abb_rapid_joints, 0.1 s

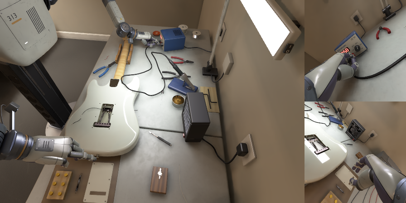R joints 67 85 -69 111 91 -52 -6, 498 -377 187, 0 1 -100, 87 50 0, 27, tips 14 27 124, 22 69 127, 4 67 126, -14 124 114, -22 42 51. L joints 37 80 -82 110 -11 -56 117, 477 493 -2, 32 19 -93, -79 -49 -37, 0, tips 33 -78 94, 29 -109 122, 5 -40 64, -10 -37 59, -22 -37 54. Torso joints 640. Base. Camera 806 -482 716, -19 58 -79, 95 31 0
T_ROB_R: MoveAbsJ [67.3,85.0,-69.3,110.7,91.4,-51.8,-5.9], vmax, fine, tool0;
T_ROB_R: g_MoveTo 26.6;
T_ROB_R: Set_thumb [13.6,26.7,123.8];
T_ROB_R: Set_index [21.8,69.4,126.6];
T_ROB_R: Set_middle [4.5,67.2,125.6];
T_ROB_R: Set_ring [-14.0,123.5,114.4];
T_ROB_R: Set_little [-21.7,42.1,50.6];
T_ROB_L: MoveAbsJ [36.9,80.5,-81.6,109.9,-11.1,-56.4,117.0], vmax, fine, tool0;
T_ROB_L: g_MoveTo 0.0;
T_ROB_L: Set_thumb [33.0,-78.1,94.4];
T_ROB_L: Set_index [28.8,-108.5,121.7];
T_ROB_L: Set_middle [5.3,-40.4,64.0];
T_ROB_L: Set_ring [-10.0,-37.3,59.0];
T_ROB_L: Set_little [-21.9,-37.2,54.0];
Set_torso [639.8];
Set_base [0.0,0.0,0.0];

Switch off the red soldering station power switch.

T_ROB_R: MoveAbsJ [67.3,84.9,-69.3,110.5,91.3,-51.8,-5.8], vmax, fine, tool0;
T_ROB_R: Set_thumb [13.5,26.8,123.8];
T_ROB_R: Set_index [22.1,69.7,126.6];
T_ROB_R: Set_middle [4.6,67.2,125.6];
T_ROB_R: Set_ring [-14.0,123.3,114.6];
T_ROB_R: Set_little [-21.4,41.7,50.9];
T_ROB_L: MoveAbsJ [41.7,80.0,-86.3,108.4,-10.6,-55.5,117.5], vmax, fine, tool0;
T_ROB_L: Set_thumb [33.2,-78.3,94.8];
T_ROB_L: Set_index [28.9,-110.1,121.2];
T_ROB_L: Set_middle [5.3,-40.4,63.9];
T_ROB_L: Set_ring [-10.1,-37.4,58.8];
T_ROB_L: Set_little [-21.7,-37.0,54.4];
Set_base [0.0,-0.1,0.0];
